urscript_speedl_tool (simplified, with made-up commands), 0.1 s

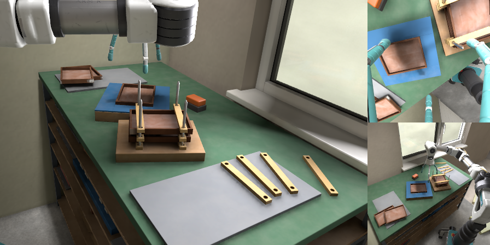R -124 279 994, 0 100 -1, -65 -1 -76, 175, tips 0 -95 199, 82 47 200, -82 47 200. Base. Camera 1290, 4 44 90, 100 -8 0

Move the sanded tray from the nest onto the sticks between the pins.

speedl(in_tool([-0.087, -0.099, 0.068, -0.07, -0.03, -0.78]), a=5)
rq_move(0)
set_thumb([0.000, 0.000, 0.000])
set_index([0.000, 0.000, 0.000])
set_middle([0.000, 0.000, 0.000])
set_base([0.000, 0.000, 0.00])
